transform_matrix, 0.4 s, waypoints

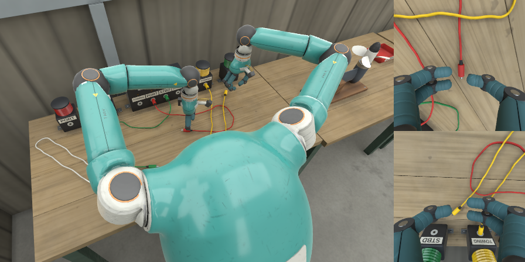R 456 -309 931, 0 1 -100, -9 100 1, 22, tips 0 -20 130, 12 19 131, -12 19 131. L 397 -64 872, 0 0 -100, -87 50 0, 22, tips 0 20 130, 12 -19 131, -12 -19 131. Base. Camera -175 189 1614, 55 -28 -79, -42 -91 2
right matrix: -0.996 -0.092 -0.001 0.456 -0.092 0.996 0.006 -0.309 0.001 0.006 -1.000 0.931; gripper: 0.022; thumb: 0.000 -0.020 0.130; index: 0.012 0.019 0.131; middle: -0.012 0.019 0.131
left matrix: -0.498 -0.867 -0.003 0.397 -0.867 0.498 -0.001 -0.064 0.002 0.002 -1.000 0.872; gripper: 0.022; thumb: 0.000 0.020 0.130; index: 0.012 -0.019 0.131; middle: -0.012 -0.019 0.131
base: 0.000 0.000 0.000

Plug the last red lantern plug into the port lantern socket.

right matrix: -0.996 -0.091 -0.001 0.457 -0.091 0.996 0.006 -0.308 0.001 0.007 -1.000 0.931; thumb: 0.000 -0.020 0.129
left matrix: -0.425 -0.905 0.004 0.395 -0.905 0.425 -0.001 -0.057 -0.001 -0.004 -1.000 0.819; index: 0.012 -0.019 0.130; middle: -0.012 -0.019 0.130
